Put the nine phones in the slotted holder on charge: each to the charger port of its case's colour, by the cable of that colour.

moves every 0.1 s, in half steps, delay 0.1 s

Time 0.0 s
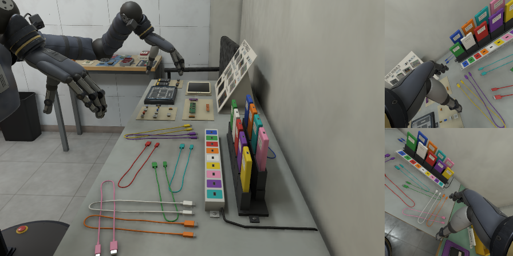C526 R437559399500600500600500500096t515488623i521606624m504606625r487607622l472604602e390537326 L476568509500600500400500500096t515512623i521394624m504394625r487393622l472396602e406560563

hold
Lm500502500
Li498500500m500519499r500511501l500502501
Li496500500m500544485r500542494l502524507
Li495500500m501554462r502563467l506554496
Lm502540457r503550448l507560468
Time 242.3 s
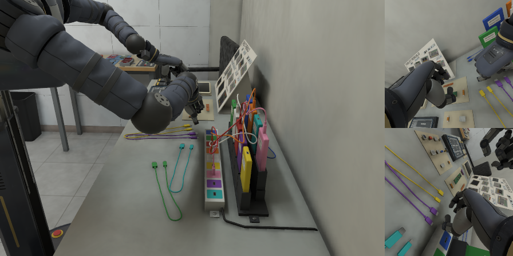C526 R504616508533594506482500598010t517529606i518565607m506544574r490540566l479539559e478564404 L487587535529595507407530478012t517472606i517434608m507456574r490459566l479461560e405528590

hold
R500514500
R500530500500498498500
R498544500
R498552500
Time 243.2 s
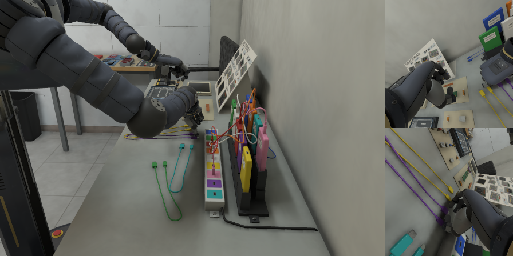C526 R504630508534594506482501598010t517529606i518565607m506544574r490540566l479539559e474568407 L487587535529595507407530478012t517472606i517434608m507456574r490459566l479461560e405528590

hold
R499508496500500500500
Rt501499501
Rt502499501i500500501
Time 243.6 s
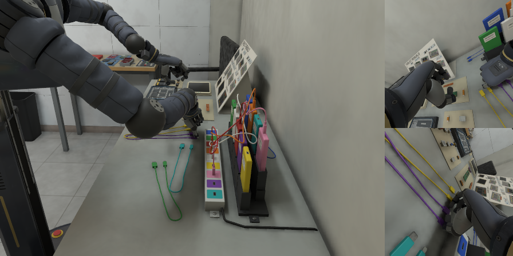C526 R504630508534594507481500598009t516530606i518565607m506544574r490540566l479539559e474568407 L487587535529595507407530478012t517472606i517434608m507456574r490459566l479461560e405528590

hold
hold
Rt502501501i500498500
Rt501504501i500495500
Ri501495500
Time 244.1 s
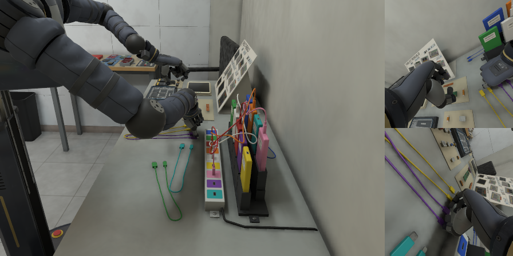C526 R504630508534594507481500598008t517530606i518564608m506544574r490540566l479539559e474568407 L487587535529595507407530478012t517472606i517434608m507456574r490459566l479461560e405528590

Rt501503500i501495500
R500508498t501498500i500499500
Rt501500499i500498499m500500499r500500499l500500499
Rt502503498i501496497m500500497r500500497l500500498
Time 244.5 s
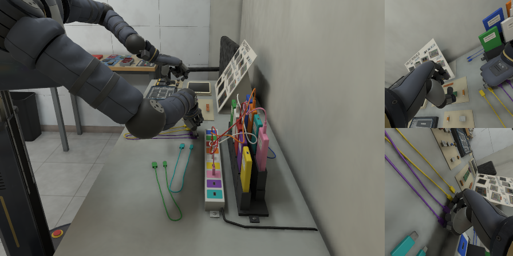C526 R504630508534594506481500598004t516532606i518560608m506544574r490540566l479539559e474568407 L487587535529595507407530478012t517472606i517434608m507456574r490459566l479461560e405528590

Rt502505498i501495497l501500497
Rm500500497r500500497
R504502499m500500497r500500497l501501497
R512498503500500500500m500500497r500500497
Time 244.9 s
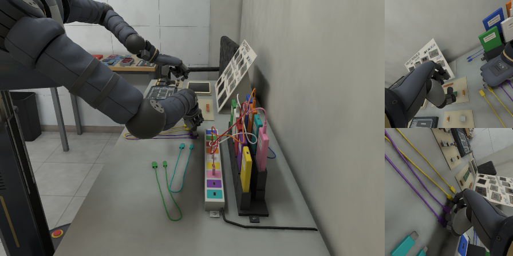C526 R504630508534594507481500598004t517533606i518560607m506544570r490540562l479539556e474568407 L487587535529595507407530478012t517472606i517434608m507456574r490459566l479461560e405528590

R520496509
R527498517t500503499i501495498m500500497r500500497l500500498
R521502517t500501499i501497499m500500497
R510508511t499500499i500498499r500501498l500501498
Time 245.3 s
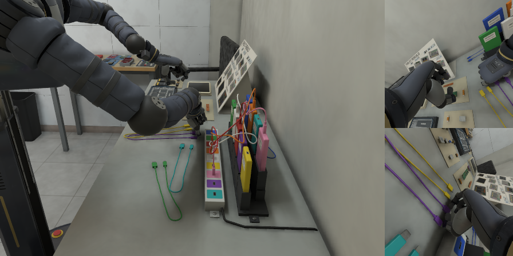C526 R508630510534594507481500598004t518533606i518560607m506544567r490540559l479540554e475567411 L487587535529595507407530478012t517472606i517434608m507456574r490459566l479461560e405528590

R503508505m500501499l500501500
Rt500501499i500497499r499502500
Rt500502499
Ri501496499m500500499r500501499l500501499
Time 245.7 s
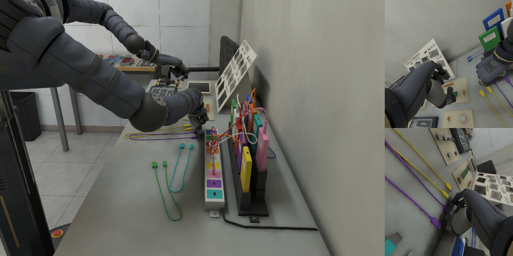C526 R509630511534594507481500598004t517533606i518560607m506545565r490542558l478541552e475567412 L487587535529595507407530478012t517472606i517434608m507456574r490459566l479461560e405528590

Rt500504498i501495498r500501498
Rt501509496i502490495r500501499
Rt502515492i503485491
R500502498t502516491i503484490
R500496498t502517491i504482490m500501499r500500499l500500499
R498488500
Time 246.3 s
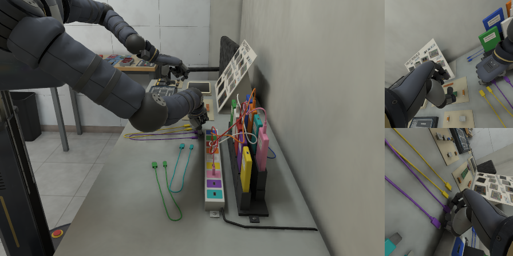C526 R509630511534594507481500598004t518533606i519560607m506544564r490543557l478542552e475567412 L487587535529595507407530478012t517472606i517434608m507456574r490459566l479461560e405528590

R498478500t501515492i503485492r500501499
R496466499t500511494i502489494m500500498r500501499l500500499
R494454499500498500500t500508496i502492496e517480488
R489440504500496500500m500500499
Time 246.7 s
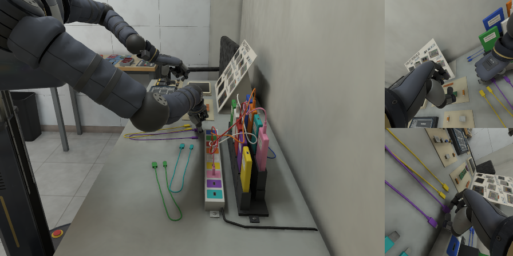C526 R508625511534594507481500598004t518533606i518559608m506545562r490543556l478542551e477564410 L487587535529595507407530478012t517472606i517434608m507456574r490459566l479461560e405528590

R483430512500494502500
R473436528500492502500m500500501
R464450547500490500500
R474494547498490500500
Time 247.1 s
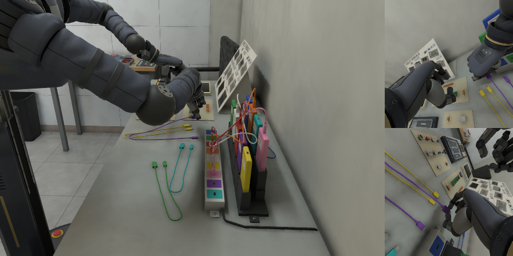C526 R504612515533594508476500597004t517533606i519559608m506545562r490543555l478542550e480560412 L487587535529595507407530478012t517472606i517434608m507456574r490459566l479461560e405528590

R498540536498492500500
R517572523500496500500i501491495
R528578513t501509495
R527566506t501511494i502489494e486506532
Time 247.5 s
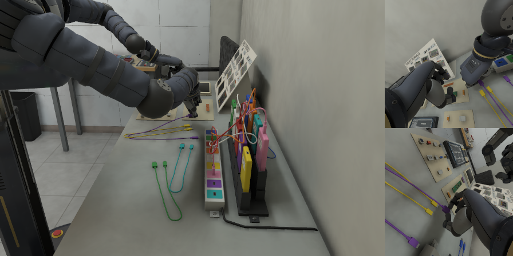C526 R504620523533594509472501596004t517533606i519559608m506545563r490543555l478542550e476562421 L487587535529595507407530478012t517472606i517434608m507456574r490459566l479461560e405528590

R521550505t501513493i502487493e496494528
R517530506t501515492i502485491e501490523
R514520503t501512493i501488492e500492518
R508510502t500508496i501492496m500500499e500494510
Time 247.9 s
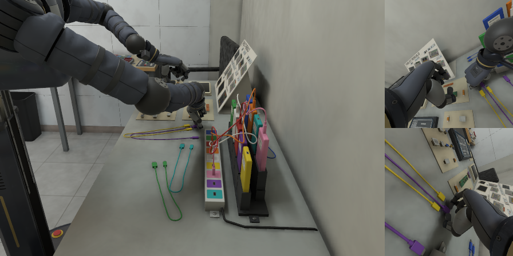C526 R509630524533594509472500596004t517533606i518559608m506545563r490543555l478542550e475561426 L487587535529595507407530478012t517472606i517434608m507456574r490459566l479461560e405528590

Ri502491495
Rt501510495i502489494
Rt501512494i502488493m500500501
Rt502514493i503486492
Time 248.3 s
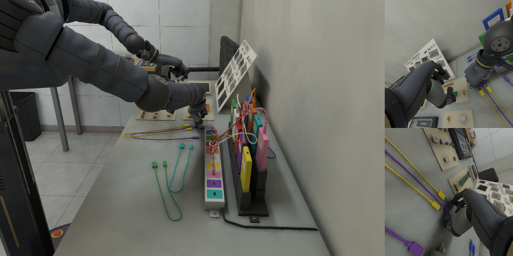C526 R509630524534594510472500596004t517533606i518560608m506545562r490543555l478542550e475560427 L487587535529595507407530478012t517472606i517434608m507456574r490459566l479461560e405528590

hold
Rt500506497i501493497m500500499 L500498510
R500502498t500499500i500501500m500500499 L499496522
Rt500498500i500502500 L496496536
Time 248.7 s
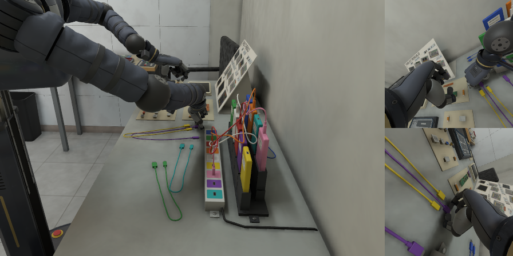C526 R509630524534594510472500596004t517533606i518560608m506545562r490543555l478542550e475560427 L487586536529595507407530478012t517472606i517434608m507456574r490459566l479461560e402527591

R502500499t500496500i500503500 L494500544500502500500
Ri500503500 L495504540
R500496500 L495504530
R500490500i499502500 L498502516
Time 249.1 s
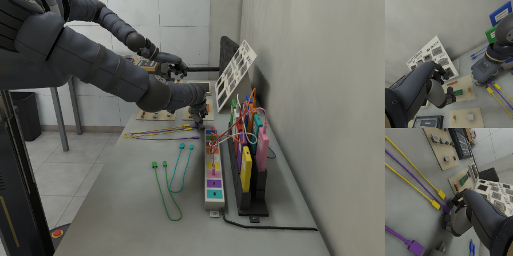C526 R509630524533594509472500596010t517529606i518563608m506545562r490543555l478542550e476560427 L486587544529595507407530479012t517472606i517434608m507456574r490459566l479461560e395524592

R500484500t500501500m500499503r500498502l501499502 L499502506
R500474500m500499506r500499504l500499503
R498460500r500498507l501498506
R494442499499500504500m500500506l500499504
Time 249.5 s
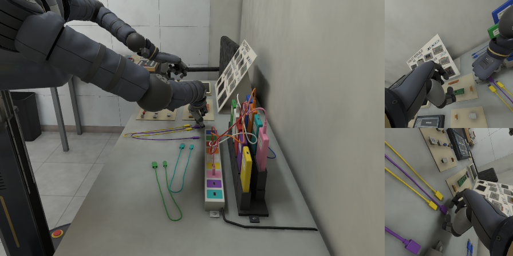C526 R509626524534594509472500596009t517530606i518564608m506544566r490542558l478541553e478558425 L486587546529595507407530479012t517472606i517434608m507456574r490459566l479461560e394524593

R485426501498498508500m500500506r500499503
R474414504497498514500m500500505r500500502l500500502
R466406506493498519500t500499500m500500503r500500502
R463450508493498519500r500500502
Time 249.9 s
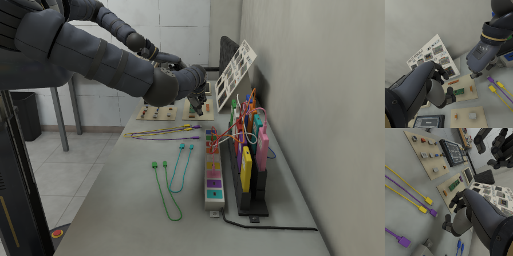C526 R505610524527596508471500596009t517530606i518564608m507544573r490541563l478540557e482552422 L486587546529595507407530479012t517472606i517434608m507456574r490459566l479461560e394524593

R466518506494498515500m500500501r500500502l501500502e494502517
R474554504496498509500e488512516
R487550503499498506500e493504513
R493534503e496502507
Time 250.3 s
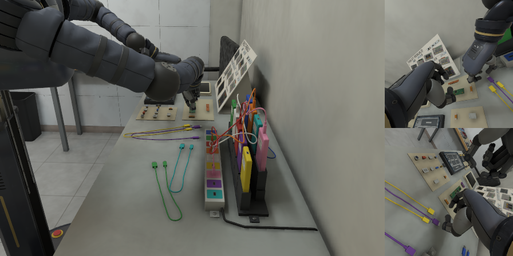C526 R499612526518598505469501595010t517529606i518564608m507544574r490541566l479540559e481552425 L486587546529595507407530478012t517472606i517434608m507456574r490459566l479461560e394524593

R496520501e497502503 Le504494501
Rl500499500
hold
R500502500 L500500500
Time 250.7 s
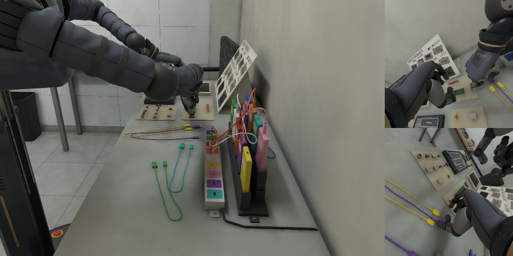C526 R498616526517598505469500595010t517529606i518564608m507544574r490541566l479539559e481552426 L486587546529595507407530478012t517472606i517434608m507456574r490459566l479461560e395523593

hold
hold
R500510498
R500526498
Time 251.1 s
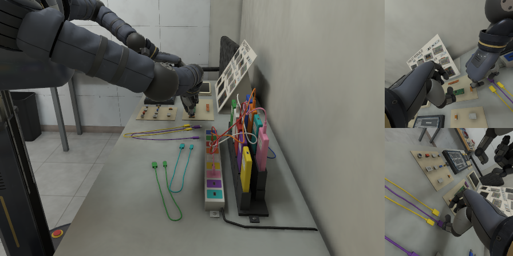C526 R498616526517598505469500595010t517529606i518564608m507544574r490541566l479539559e480553426 L486587546529595507407530479012t517472606i517434608m507456574r490459566l479461560e395523593

R498542500
R498552501
R500550502500502498500
R500540500
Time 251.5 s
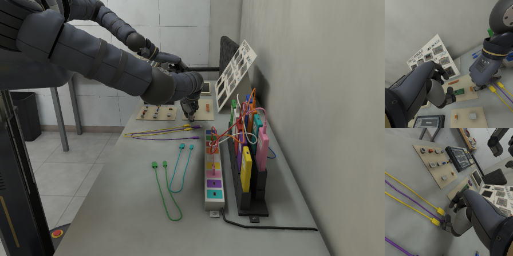C526 R498626526517598505469500595010t517529606i518564608m507544574r490541566l479539559e476557429 L486587546529595507407530479012t517472606i517434608m507456574r490459566l479461560e395523593

R500524502
R496508509
R495502513
R495504513t501500501
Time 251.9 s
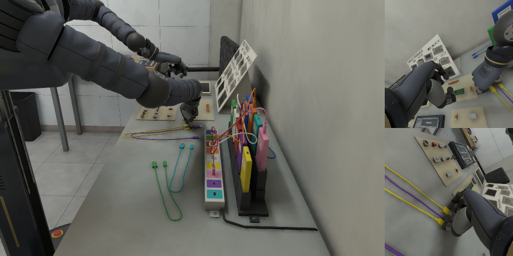C526 R497630527517598505470500595010t517529606i518564608m507544574r490541566l479539559e474559431 L486587546529595507407530479012t517472606i517434608m507456574r490459566l479461560e395523593

R498506510
R499508506
R500508502
Rt500501500
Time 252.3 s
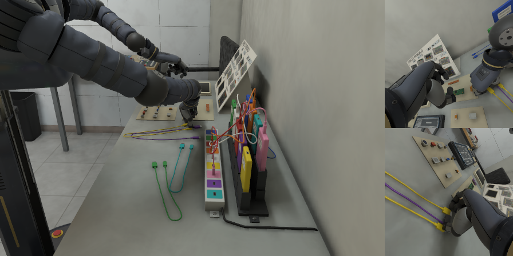C526 R497631529518598505470501595010t517529607i518564608m507544574r490541566l479539559e473559434 L486587546529595507407530479012t517472606i517434608m507456574r490459566l479461560e395523593

hold
Rt501501499
hold
hold
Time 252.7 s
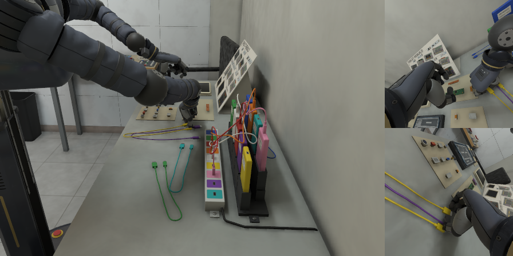C526 R497631529518598505470501595010t517529606i518564607m507544574r490541566l479539559e473559434 L486587546529595507407530479012t517472606i517434608m507456574r490459566l479461560e395523593

Rt501501500
Rt501505500i501495500 Lt500502500i500498500
hold
Rt500505500
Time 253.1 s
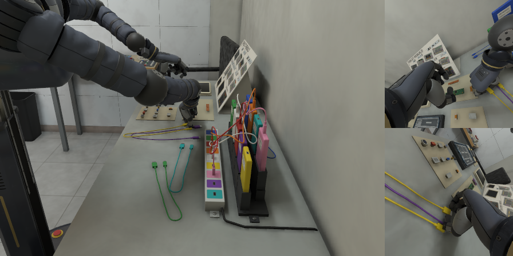C526 R497631529518598505470501595007t517531606i518562608m507544574r490541566l479539559e473559434 L486587546529595507407530479013t517472606i517433608m507456574r490459566l479461560e395523593

Rt500499500i500499500
Rt501506497i501493497m500500498r500500499l500501499
Rt502513493i503486493m500500497r500500497l501500497
R501504496t502518490i503483490m500500497l501501497
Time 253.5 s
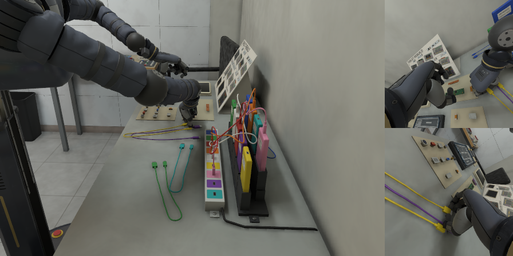C526 R497631529518598505470500595004t518533606i519560607m507544573r490541565l478539559e473559434 L486587546529595507407530479014t517473606i517432608m507456574r490459566l479461560e395523593

R499498496m500500497r500500497
R499488496i499483490m500500497r500500497l501500498
R500476498t502516491m500500497l500500498
R500464500501500502500t502512494i501486493m500500497r500500497l500500498
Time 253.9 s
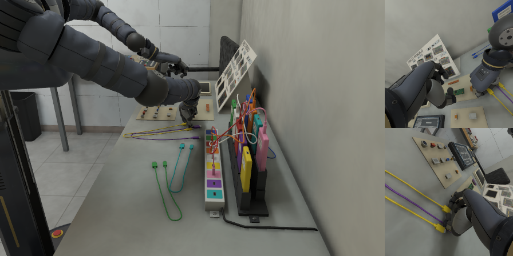C526 R497629529517598505470500595003t517534606i520560608m507544569r490541561l479540555e475558432 L486587546529595507407530479014t517473606i517432608m507456574r490459566l479461560e395523593

R500450500503502505500t501509495i500489494m500500497l500500498
R503434497507506512500t501507496i499491495m500500497r500501497l500501498e527476473 L499498494
R503424486513512522500m500500497l500501498e533474454 L499496479502504499500
R502420474521518534500t501509496r499501498e530488433 L500492463504510499500
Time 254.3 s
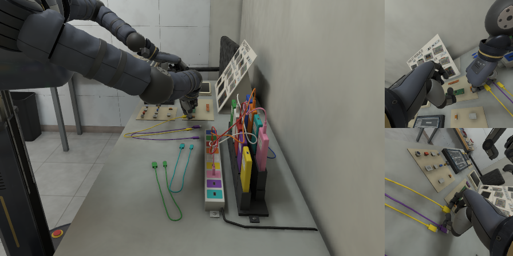C526 R497617529512599509473495596004t518533606i518560608m507544565r490541558l479540553e480554426 L486587545529595507407530479014t517473606i517432608m507456574r490459566l479461560e396523592

R497428450527524543500t501510495i502490494m500501498r499501498l500501499 L509488447509518498500
R496440431530528548500t501512494i503488493 L517484436512524495500
R495462417531528551500t501514492i503486491r500501499l500501499 L520484431514528493500
R492480412533528553500t501516491i502485490 L521484429516532492500
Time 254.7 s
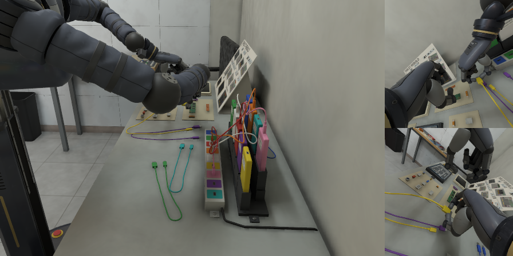C526 R495603518485595528496471596004t518533606i520560608m507545563r490542556l478541551e481559404 L488584534533594509406534494014t517473606i517432608m507456574r490459566l479461560e403526591

R491490409533528553500t501517490i501483489 L517486428516534492500e548504489
R489492407531528551500r500501500 L513486429516534492500e548500487
R488494403531528551500t502518490i501482489 L511484429516534492500
R488496403530528548500i502482488 L507486428518536492500
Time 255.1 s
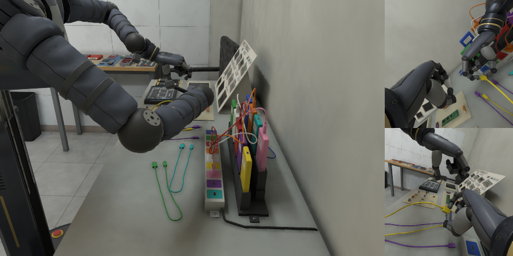C526 R492599500461575554529454584004t516534606i519560608m507545563r490543556l478542551e468571381 L492581519541590511410538522014t517473606i517432608m507456574r490459566l479461560e414527588

R489496409527524541500 L502486429518536492500
R488496421521518534500e431520436 L499486428516534492500
R490496440513512524500e453508454 L493488426514532493500
R493498461507506514500e470504470 L489492423514532493500
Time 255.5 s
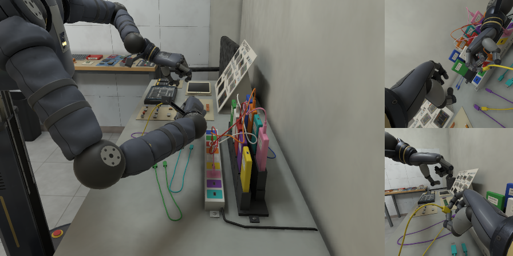C526 R490597482454552572554452569004t516534606i520560609m507545563r490543556l478542551e453576367 L493578503549586511421539548014t517473606i517432608m507456574r490459566l479461560e424527583

R496500483505502505500e485504486 L483496422514530493500
L476502427514528493500
R500500500 L469508439512522495500e542506471
Rt503516491i502484489r500500499 L469514456507516497500
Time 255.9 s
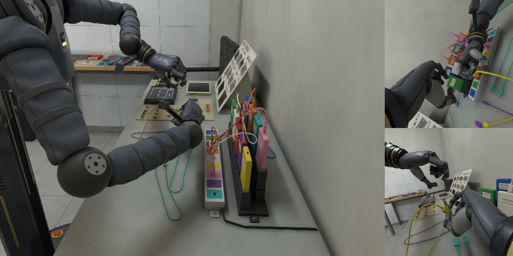C526 R489596479453548574557452567004t516534606i520560609m507545563r490543556l478542551e451577365 L489577487556583509436536568014t517473606i517432608m507456574r490459566l479461560e434528577

Rt502511494i501488492m500500499 L479514468504512499500
Rt502508496i501490494 L491512479502508499500
Rt501509496 L498506489
hold
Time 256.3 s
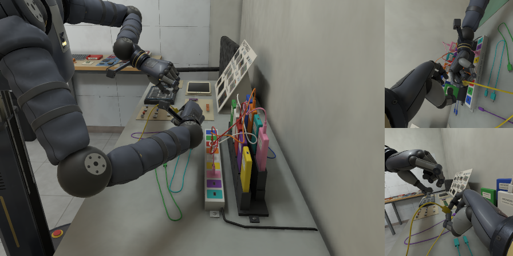C526 R489596479453548574557452567004t517533606i518560608m507545562r490543555l478542551e451577365 L485580481558581507442535574014t517473606i517432608m507456574r490459566l479461560e437530574

Rm500500501 L500500500
hold
hold
hold
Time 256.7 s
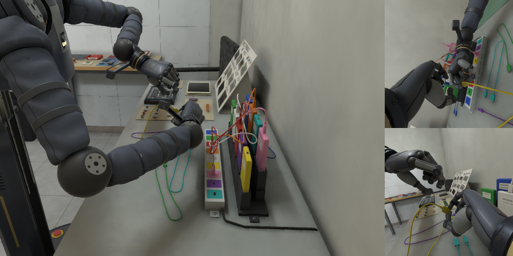C526 R489596479453548574557452567004t517533606i519560609m507545563r490543555l478542551e451577365 L485580481558582507442535574014t517473606i517432608m507456574r490459566l479461560e437530574

hold
hold
hold
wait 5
L502516499499498494500t500498500i500502500
